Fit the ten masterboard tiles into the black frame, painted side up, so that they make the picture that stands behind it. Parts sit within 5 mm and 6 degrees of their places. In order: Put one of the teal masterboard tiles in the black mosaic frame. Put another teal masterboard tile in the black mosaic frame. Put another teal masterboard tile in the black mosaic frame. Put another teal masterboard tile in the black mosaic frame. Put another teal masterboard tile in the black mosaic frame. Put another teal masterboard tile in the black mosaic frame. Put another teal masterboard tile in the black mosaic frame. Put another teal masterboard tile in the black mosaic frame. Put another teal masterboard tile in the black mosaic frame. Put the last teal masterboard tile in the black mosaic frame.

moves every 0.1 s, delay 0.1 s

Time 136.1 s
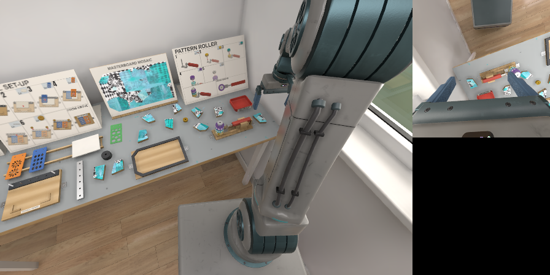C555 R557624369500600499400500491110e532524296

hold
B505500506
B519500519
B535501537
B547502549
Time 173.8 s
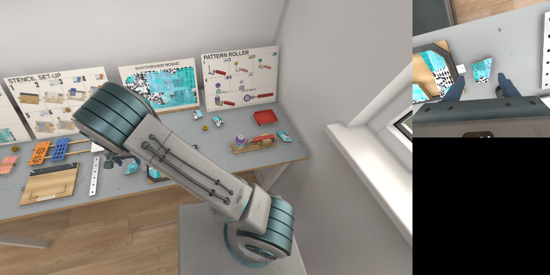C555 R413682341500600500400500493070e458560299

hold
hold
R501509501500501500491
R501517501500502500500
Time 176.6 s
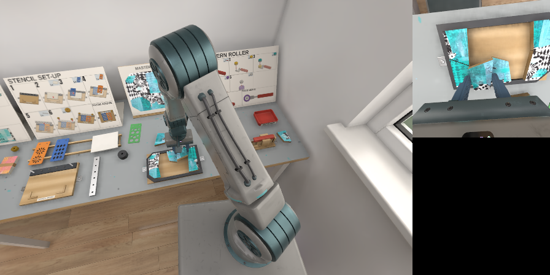C555 R469684357500600500402500480044e486548320

hold
R500501500
R500503501
R499507501
R500509500
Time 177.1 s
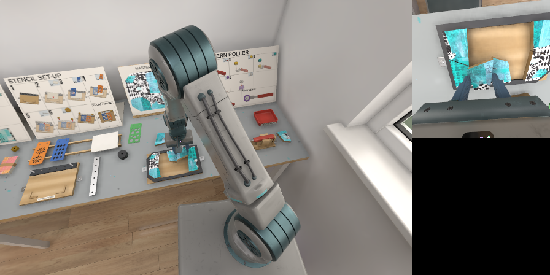C555 R469684358500600500402500480044e486548320

R500508499
R501504499
R500502500
R500502500
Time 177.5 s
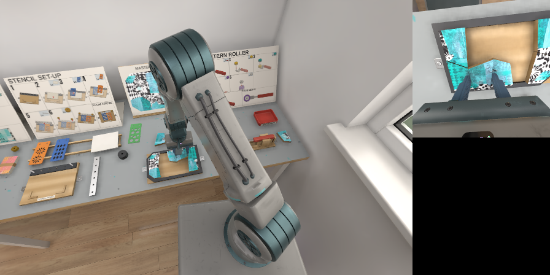C555 R469687357500600500402500481044e485550322

hold
R500500500500500500510
R500500500500500500507
hold
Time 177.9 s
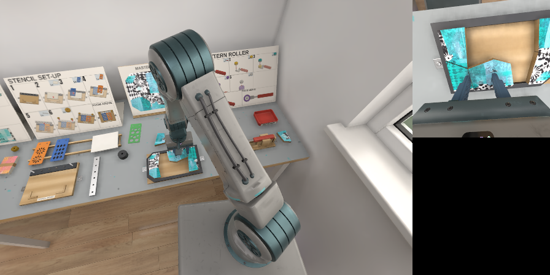C555 R469688357500600500402500481054e485550322

R500500500
hold
hold
R501486503
R503474509500499500519
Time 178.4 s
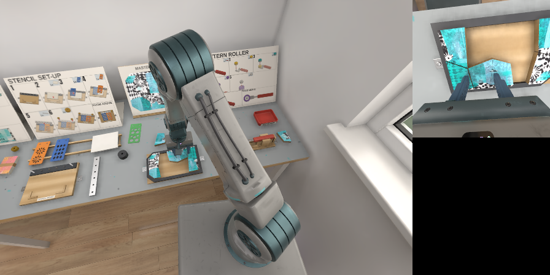C555 R468688357500600500402500481051e485550322

R507475526
R512487544
R515497557e507515523
R515499559e507519526
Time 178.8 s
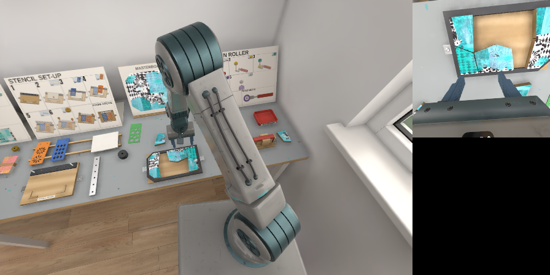C555 R471680367500600500402500480070e489547323

R515499558
R515500558501499500500
R516501559
R515500558
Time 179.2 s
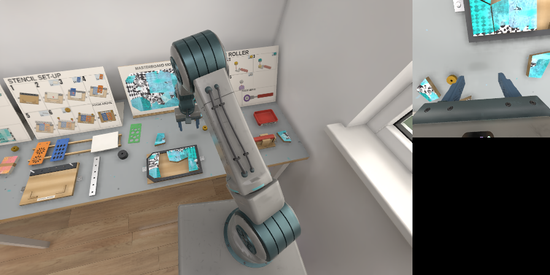C555 R477679391500600500402500479070e493556333

R515500558
R514501555
R512505545500499500500
R509508532
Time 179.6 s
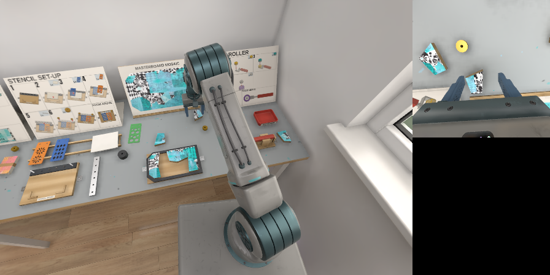C555 R483679414500600500402500479070e497568345

R505506517
hold
hold
hold
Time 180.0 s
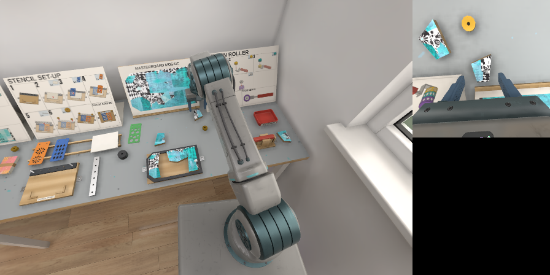C555 R486681423500600499403500478070e500576350

hold
R499510500500499500489
R499519500
R499524500500498500500
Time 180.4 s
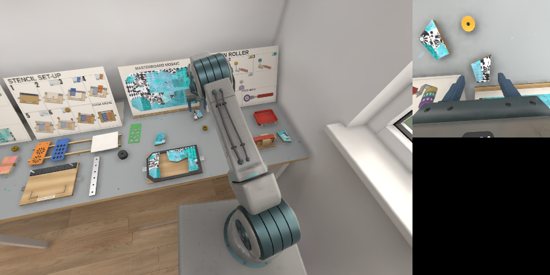C555 R486682423500600500403500477059e499576350

R499519500
R499512499
R500504500501499500482
R500501501
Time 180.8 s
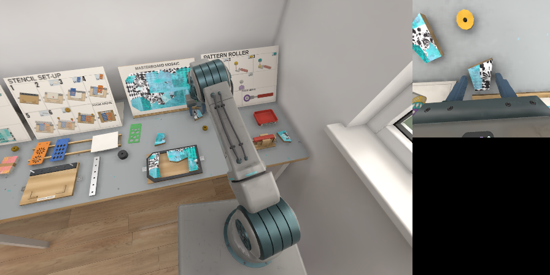C555 R485690422500600500403500475059e499581352

hold
R500501500
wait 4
R501501500
hold
hold
R500485499
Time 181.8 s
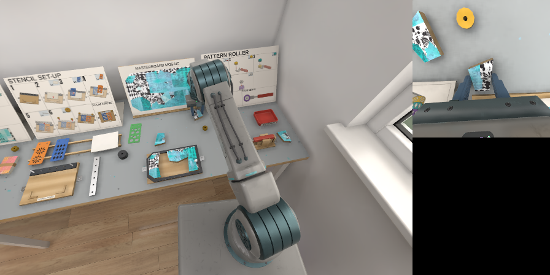C555 R485691423500600500403500475043e499581352

R499469496
R490463482
R481472464
R473484451499501500500
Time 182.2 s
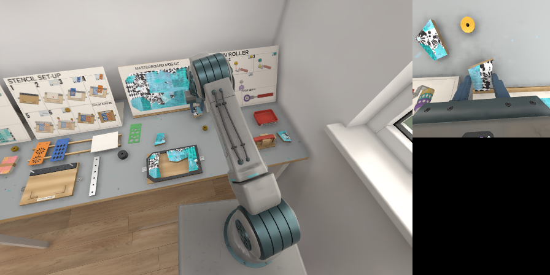C555 R484681420500600500403500475043e499574348

R471493444
R470499442
R468500441
R468500441500501500500
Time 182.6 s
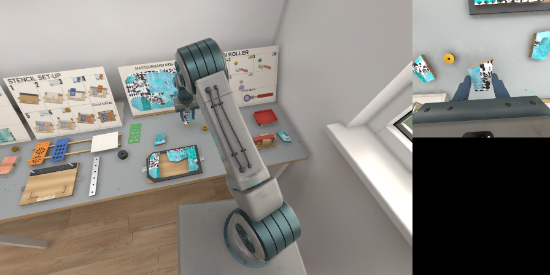C555 R473677399500600500403500476043e492560336

R469500441
R470500442e479484467
R470500442
R470501442499501500500
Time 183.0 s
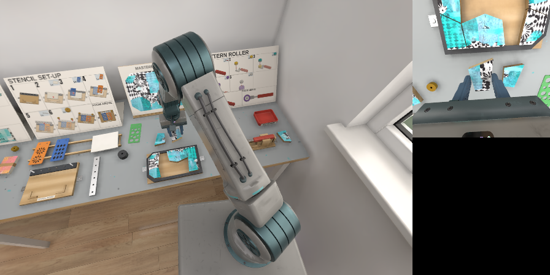C555 R460678375500600501403500477043e484552323

R472505445
R479514460
R488521477
R495517491
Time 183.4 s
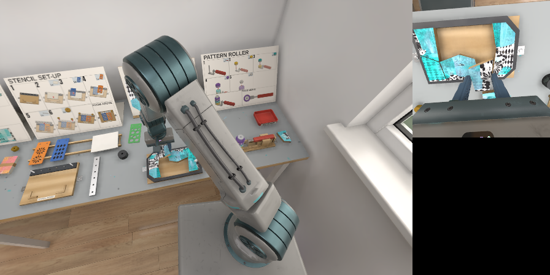C555 R449680355500600500403500477043e477549313

hold
hold
hold
hold
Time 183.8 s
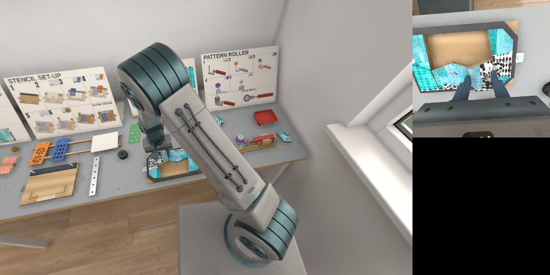C555 R448684352500600500403500478043e474551313

hold
hold
R500499500
hold
hold
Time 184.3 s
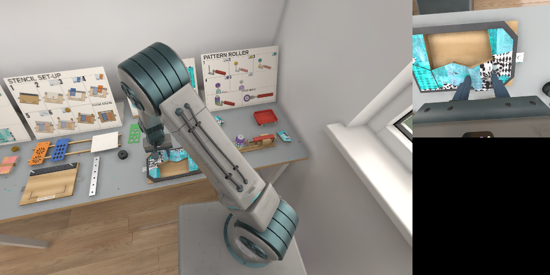C555 R448684352500600500403500478043e475551313

hold
R500506500
R501510500
R500509501
R500504501
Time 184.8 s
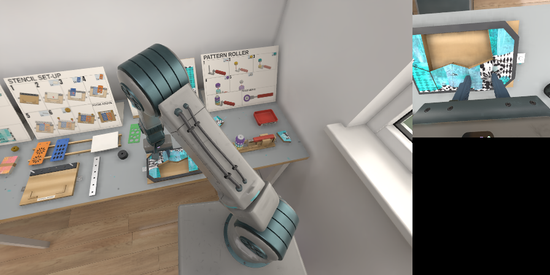C555 R448686352500600500403500478043e474553314

R500502501
R500502500
hold
R500500500500501500508
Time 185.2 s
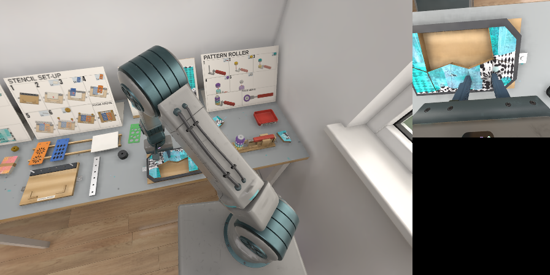C555 R448688352500600500403500478043e473554315

R500500500
hold
hold
hold
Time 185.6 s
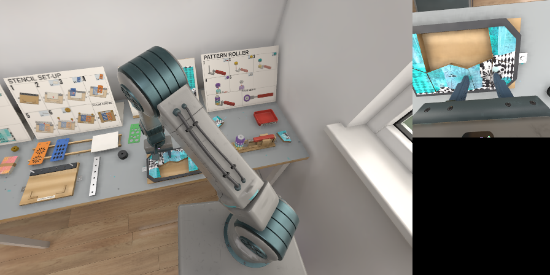C555 R447688352500600500402500478051e473554315

hold
R500486503
R498474509500502500519
R493475526500506500500
R488487543500510500500
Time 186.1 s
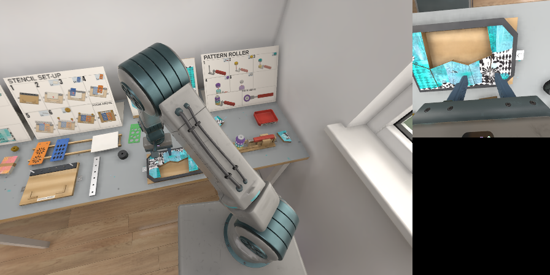C555 R447683354500600500402500479070e475551313

R485497554500513500500
R485500554500513500500
R488504543500511500500
R492508531500508500500
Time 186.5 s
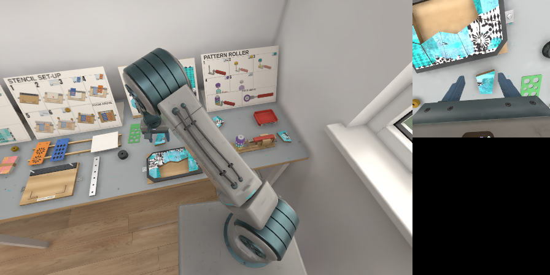C555 R442679373500600500400500495070e473558320

R496506516
hold
hold
R500500499
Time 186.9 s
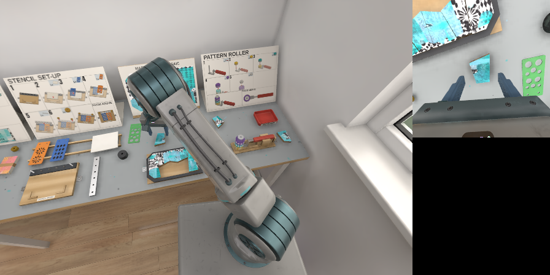C555 R440681381500600500400500502070e471564324

hold
R500505500500499500492
R500514500500497500500
R500521500500495500500
